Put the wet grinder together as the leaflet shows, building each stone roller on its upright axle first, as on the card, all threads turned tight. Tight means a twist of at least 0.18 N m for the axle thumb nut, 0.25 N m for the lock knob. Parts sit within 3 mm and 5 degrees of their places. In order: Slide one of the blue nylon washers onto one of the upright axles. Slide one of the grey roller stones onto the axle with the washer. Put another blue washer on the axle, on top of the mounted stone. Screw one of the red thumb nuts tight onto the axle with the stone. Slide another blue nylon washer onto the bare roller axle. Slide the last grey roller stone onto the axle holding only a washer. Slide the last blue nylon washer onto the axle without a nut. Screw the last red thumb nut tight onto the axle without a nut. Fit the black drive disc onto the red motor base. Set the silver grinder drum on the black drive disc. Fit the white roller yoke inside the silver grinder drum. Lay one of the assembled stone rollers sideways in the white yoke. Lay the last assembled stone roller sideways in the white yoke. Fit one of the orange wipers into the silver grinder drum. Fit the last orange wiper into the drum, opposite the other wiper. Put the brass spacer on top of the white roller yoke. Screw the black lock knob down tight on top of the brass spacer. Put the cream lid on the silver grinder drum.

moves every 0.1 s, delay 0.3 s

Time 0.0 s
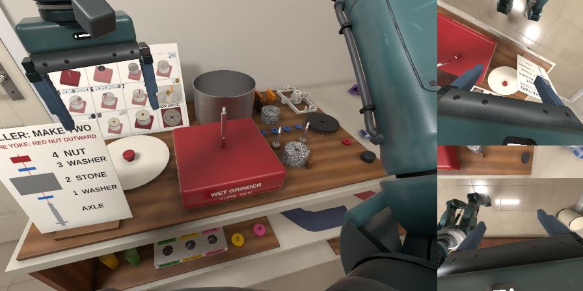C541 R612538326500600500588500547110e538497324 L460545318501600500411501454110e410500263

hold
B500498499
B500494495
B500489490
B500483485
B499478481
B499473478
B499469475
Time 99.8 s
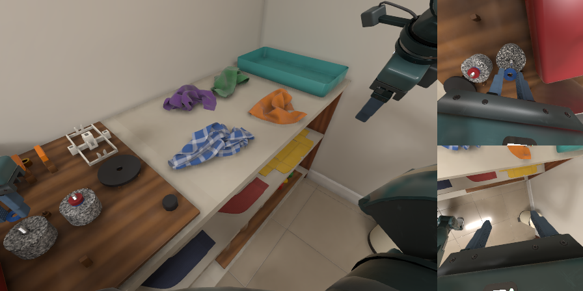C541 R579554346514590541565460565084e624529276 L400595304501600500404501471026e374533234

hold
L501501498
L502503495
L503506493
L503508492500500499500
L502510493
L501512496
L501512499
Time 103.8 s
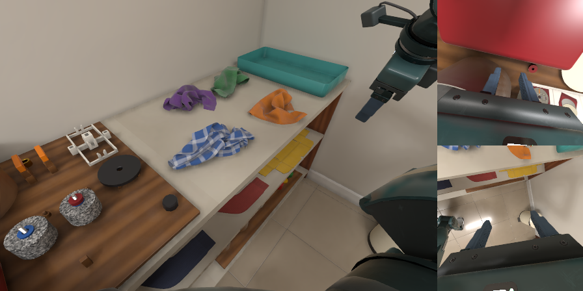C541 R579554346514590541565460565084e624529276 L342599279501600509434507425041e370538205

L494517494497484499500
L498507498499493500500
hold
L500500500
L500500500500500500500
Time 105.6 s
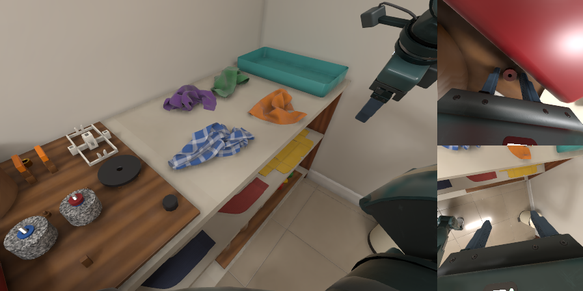C541 R579554346514590541565460565084e624529276 L330620269500600500476500403043e370545209

L500500500500500500461
hold
hold
hold
hold
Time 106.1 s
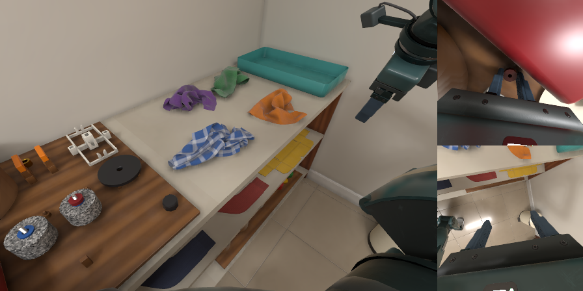C541 R579554346514590541565460565084e624529276 L330620269500600500476500403027e370545209

hold
R496501501 L500499500
R490504501499500501500 L500496500
R476509503498499504500 L500487502501498501500
R462514504498498507500 L501477504502496501500e499489494
R450519504497497508500 L506465509503493501500
R443521504496497509500 L513458514504490500500
R439521503496498510500 L525457518503488500500
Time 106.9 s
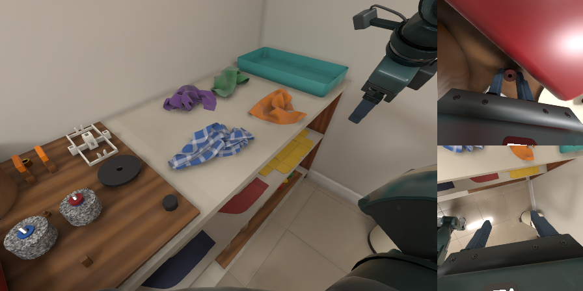C541 R574556346512591540566462565084e623530280 L330618269500600501477501403027e370544208

R438521500497499511500 L535461519501487499500
R438520497497499510500 L545470519499487499500
R438519495497499510500 L552479519498486498500e501491505
R438518493497499509500e463523537 L555487519498486498500e501491512
R439517490498499509500e461520533 L557492519498486497500e500492515
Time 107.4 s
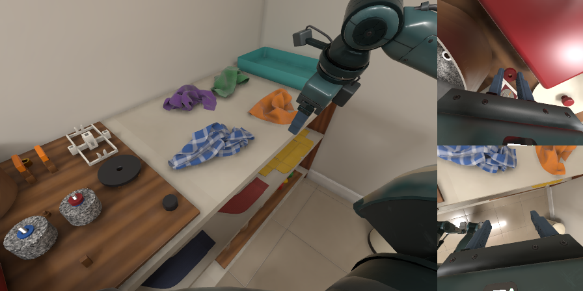C541 R544566348495594535568478570084e613541304 L340597277498600506495505400027e370538205

R439515486499499509500 L559496520498486498500
R440516483499499509500 L558499520498485499500
R441515481499498509500 L558501521499484499500
R442515479500498509500 L556504520499483499500
R443514476501498509500 L548508517499482499500
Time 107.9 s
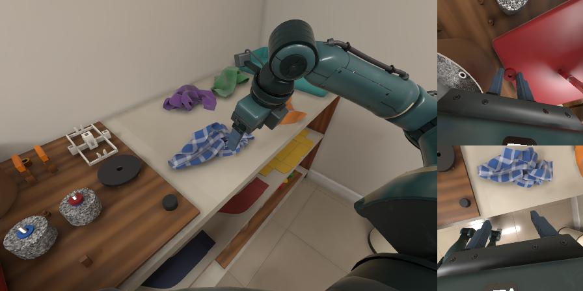C541 R512576343479593530570492571084e592554324 L368590287500600502520502402027e370533212

R443514473501498509500 L538510514499483500500e505498524
R444514471502497509500 L524508509500487500500e504497516
R446513470503497509500 L512504505500493500500
R447513468503497509500 L504502501500497499500
R447513468503496510500
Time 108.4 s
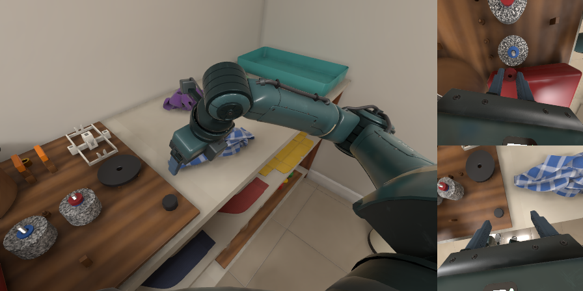C541 R481584331464589529568503573084e567565332 L395593297501600499548499412027e372533226

R447513467504496510500 L500500500
R448513466505495510500e457515488
R448514466507495510500e458513486
R447515468508494511500e461513483
R447516471510494511500e464513481
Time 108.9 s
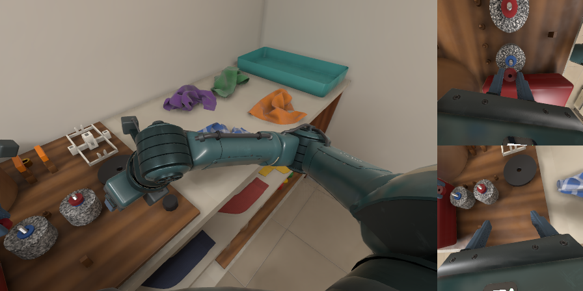C541 R452591314449580532563510577084e542575330 L398594298501600499554499416027e373533229

R448517476512493511500e468511481
R453518484512493510500e473508482
R460517492512495508500e480506485
R474512498509497505500
R486507500505498503500
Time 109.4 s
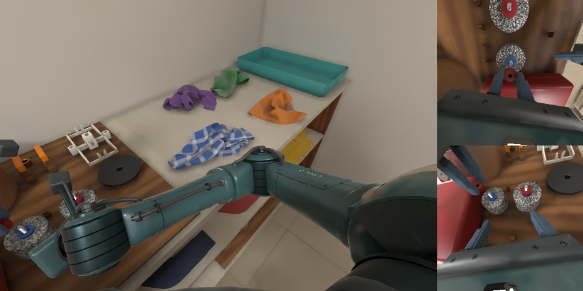C541 R424599298431563537552507585084e521581321 L398594298501600499554499416027e373532229

R495504502502499501500
hold
hold
hold
hold
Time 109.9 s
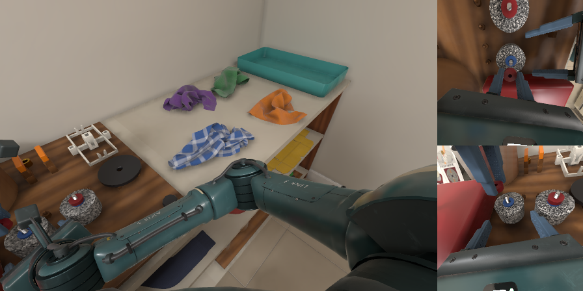C541 R412604295424551540547500588084e515583316 L398594298501600499554499416027e373533229

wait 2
R498501502 L502501502
R495502504 L505503504501500501500
R491505506 L507506505
R488507507 L507509505501500500500
R486509507 L505511503
R486510508 L502512502
